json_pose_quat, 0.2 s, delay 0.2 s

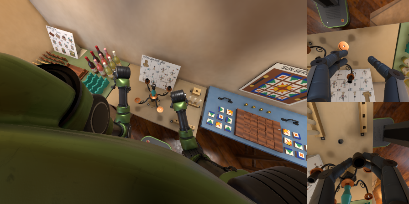R 455 -1 1069, -8 0 -100, -100 0 8, 20, tips 0 -18 145, 12 18 146, -12 19 147. L 402 400 1142, -1 -4 -100, 21 98 -4, 48, tips 0 33 145, 12 -32 146, -12 -32 147. Base. Camera 89 25 1828, 39 16 -91, 38 -92 0
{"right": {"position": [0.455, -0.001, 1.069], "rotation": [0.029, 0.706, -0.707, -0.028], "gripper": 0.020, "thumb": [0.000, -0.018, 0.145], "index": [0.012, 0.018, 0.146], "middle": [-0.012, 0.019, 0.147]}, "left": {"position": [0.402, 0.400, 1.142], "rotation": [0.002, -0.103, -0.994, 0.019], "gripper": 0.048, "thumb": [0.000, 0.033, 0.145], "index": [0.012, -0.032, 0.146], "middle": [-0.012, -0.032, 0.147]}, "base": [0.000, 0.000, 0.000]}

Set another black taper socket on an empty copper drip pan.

{"right": {"position": [0.412, 0.088, 1.046], "rotation": [0.028, 0.706, -0.707, -0.030], "gripper": 0.006, "thumb": [0.000, 0.003, 0.135], "index": [0.012, 0.001, 0.140], "middle": [-0.012, -0.002, 0.138]}, "left": {"thumb": [0.000, 0.033, 0.146], "index": [0.012, -0.032, 0.147]}}
